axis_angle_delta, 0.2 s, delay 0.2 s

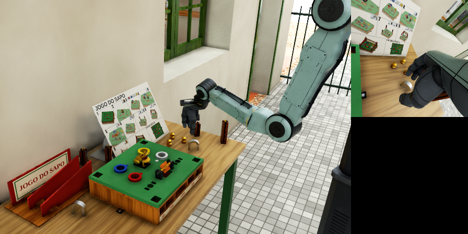R 628 14 163, 0 1 -100, 90 -43 -1, 52, tips 19 21 149, 30 92 150, 8 91 150, -14 49 80. Base. Camera -362 990 857, 68 -61 -42, -65 -76 4

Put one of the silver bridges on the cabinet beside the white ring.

position: 3.8 -7.2 -3.4; rotation: -0.03 0.00 -1.00 14.4; gripper: 5.2; thumb: 0.0 0.0 0.0; index: 0.0 0.0 0.0; middle: 0.0 0.0 0.0; ring: 0.0 0.0 0.0
base: 0.0 0.0 0.0
